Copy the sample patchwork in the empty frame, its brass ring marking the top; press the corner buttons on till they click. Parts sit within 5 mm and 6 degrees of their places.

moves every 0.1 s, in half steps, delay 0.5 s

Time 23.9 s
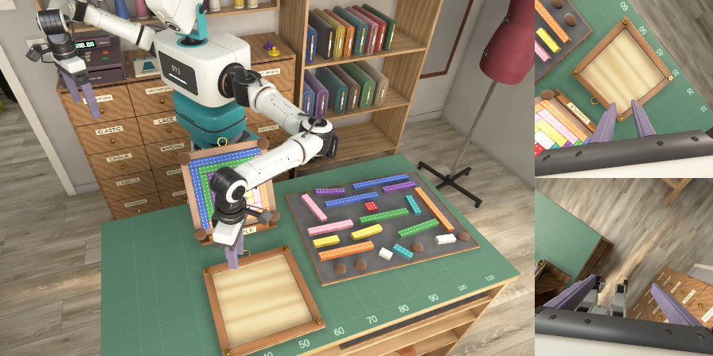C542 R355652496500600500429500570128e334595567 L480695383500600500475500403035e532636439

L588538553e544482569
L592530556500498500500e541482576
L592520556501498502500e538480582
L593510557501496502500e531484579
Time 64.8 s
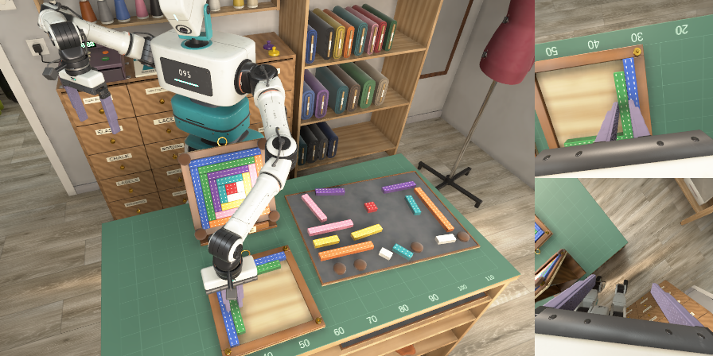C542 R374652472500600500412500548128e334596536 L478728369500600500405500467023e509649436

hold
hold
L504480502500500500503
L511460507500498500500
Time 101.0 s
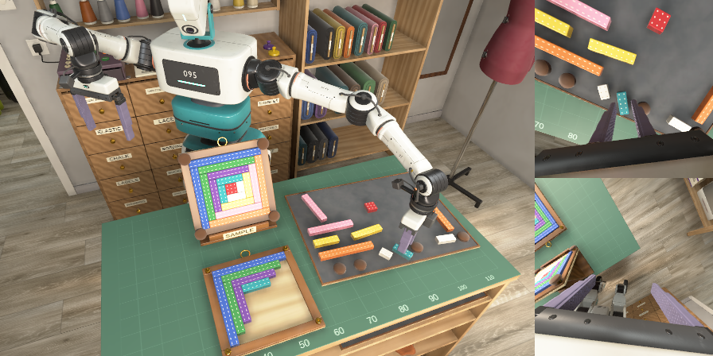C542 R385652463500600500407500535128e337596519 L606725417500600499566500575035e570641481

hold
L500500500500502500465
hold
hold
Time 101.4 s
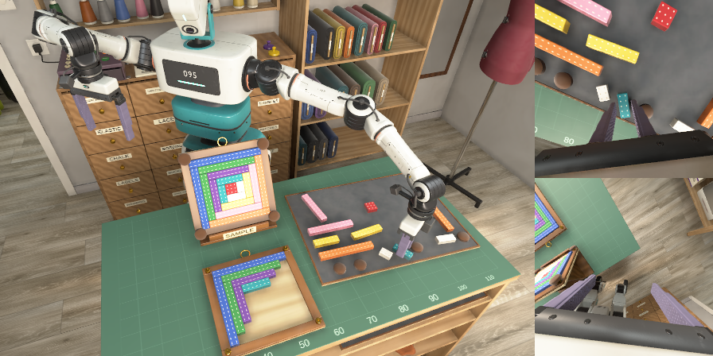C542 R385652462500600500407500535128e337596519 L606730416501600500565499576035e568643479

hold
hold
hold
L500482500
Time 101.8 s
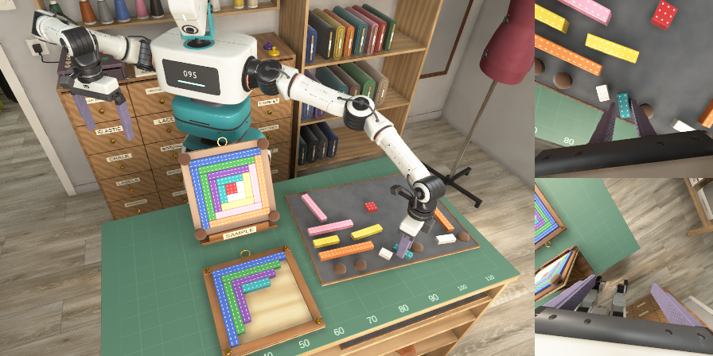C542 R385652463500600500407500535128e337596519 L606730416501600500566499575033e568644479

L495462499499500503500
L471450489499502503500
L444452479501506502500
L421464471502510499500
L407478466500512500500
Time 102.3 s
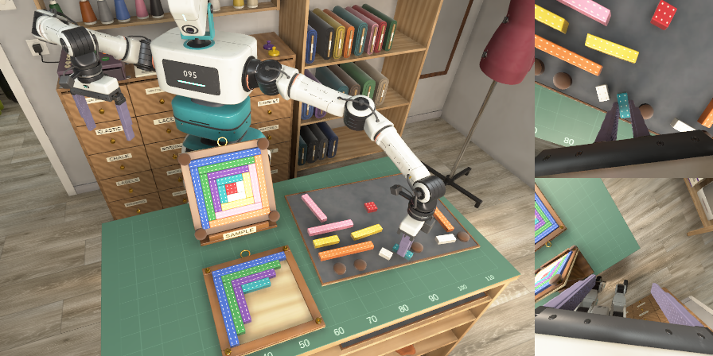C542 R385652463500600500407500535128e337596519 L606730416501600500566499575023e568644479

L400490463501512502500
L398498464501514502500
L398500462500514500500e487500473
L400500463498512501500e481502467
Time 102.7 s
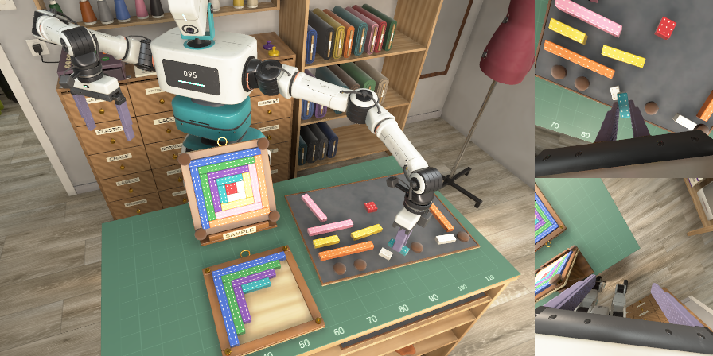C542 R385652463500600500407500535128e337596519 L600720414500600500567500574023e570640482

L399498461499512503500
L398502464501514502500
L400500463500514500500
L400500463500512500500
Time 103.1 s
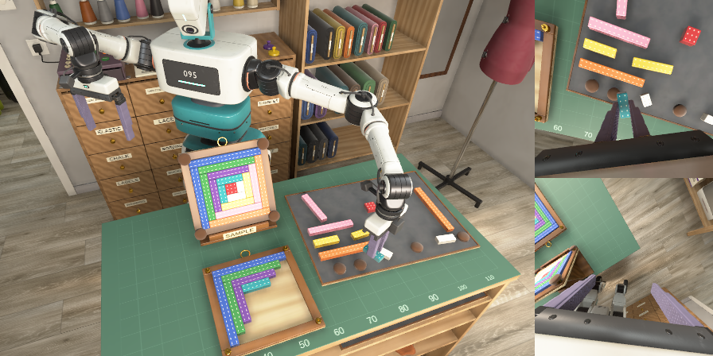C542 R385652463500600500407500535128e337596519 L576717405500600500575500566023e569640480

L400498463498512501500
L399500461498512501500
L400500463500514500500
L400500463500514500500
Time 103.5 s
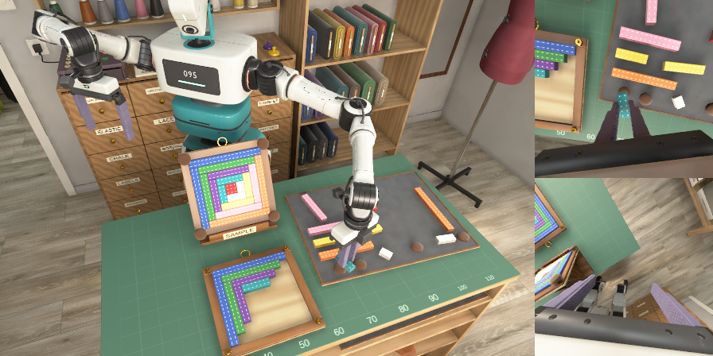C542 R385652463500600500407500535128e337596519 L554717397500600500581500558023e564641472

L400500463498512501500
L400500463498512501500
L400500463500512500500
L400502463500512500500
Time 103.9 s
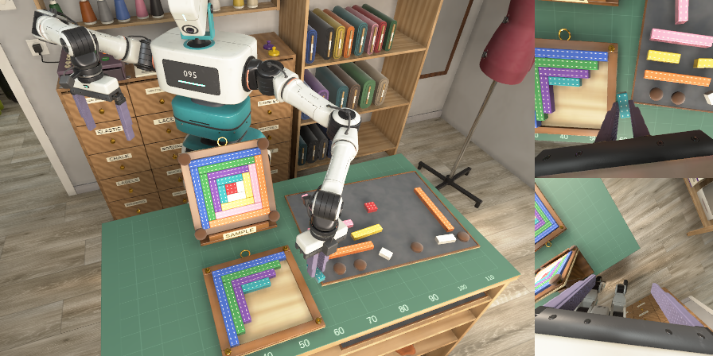C542 R385652463500600500407500535128e337596519 L532717388499600500586500550023e554644462

L411508466497512499500
L426512471497510499500
L452518481498506501500
L473522490498504501500
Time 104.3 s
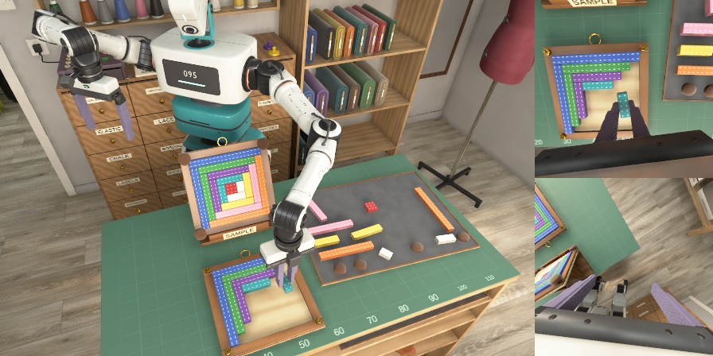C542 R385652463500600500407500535128e337596519 L510717380499600500591501542023e539646451

L491516496
hold
hold
L500510500502500499500
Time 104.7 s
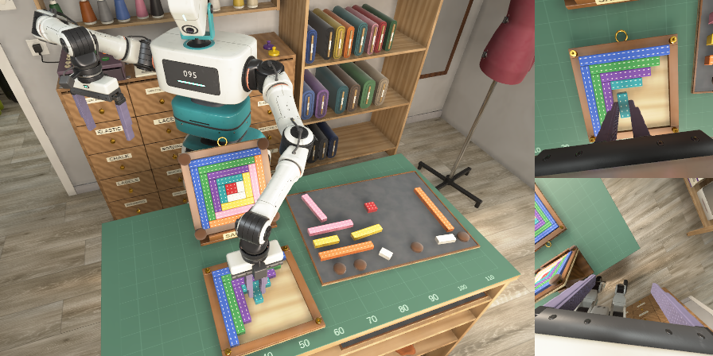C542 R385652463500600500407500535128e337596519 L491719373499600500594500534023e520646444

L500522500
L500524500
L500522500499500498500
L497518502
